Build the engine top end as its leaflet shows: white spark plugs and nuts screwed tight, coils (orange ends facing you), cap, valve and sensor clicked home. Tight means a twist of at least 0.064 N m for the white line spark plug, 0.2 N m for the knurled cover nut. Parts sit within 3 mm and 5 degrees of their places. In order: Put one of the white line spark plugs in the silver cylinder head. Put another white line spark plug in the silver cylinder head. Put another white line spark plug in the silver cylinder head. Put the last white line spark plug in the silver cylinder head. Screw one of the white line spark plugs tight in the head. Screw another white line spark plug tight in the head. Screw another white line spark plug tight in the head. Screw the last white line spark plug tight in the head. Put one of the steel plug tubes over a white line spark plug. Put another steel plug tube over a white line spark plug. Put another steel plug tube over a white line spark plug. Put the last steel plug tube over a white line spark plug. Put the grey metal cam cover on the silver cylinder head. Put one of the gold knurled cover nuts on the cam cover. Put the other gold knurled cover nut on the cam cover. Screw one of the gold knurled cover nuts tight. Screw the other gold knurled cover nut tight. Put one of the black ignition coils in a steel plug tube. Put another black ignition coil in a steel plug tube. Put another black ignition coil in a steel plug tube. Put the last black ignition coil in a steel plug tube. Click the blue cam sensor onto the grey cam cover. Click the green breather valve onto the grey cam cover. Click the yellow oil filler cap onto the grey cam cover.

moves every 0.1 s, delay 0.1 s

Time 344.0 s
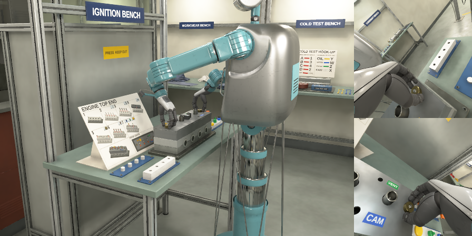C514 R534605709500600500430500571033t515523624i525571625m507571625e608557739 L489605626500600500430500571032t517478624i523430626m505432624e486536582

L500500501t499498500i501500500m501502501
hold
hold
Lm500501500
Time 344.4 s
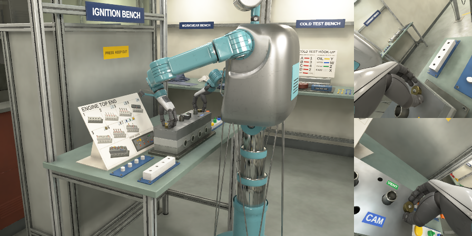C514 R534605710500600500430500571033t515523624i524571625m507571625e608557739 L489605627500600500430500571033t515477624i524429625m507429626e487536582

hold
Rt500501500i500499500m500499500 Lt500498500i500501500m500502500
Rt500509499i500495499m500495499 Lt500493499i499503500m499504499
Rt501518496i499491498m500491497 Lt500498500i500501500m500502500
Rt500499500i500500501m500500501 Lt500501500m500499500
R499499500500496500500t500495501i500503501m500503501 L500500500500493500500
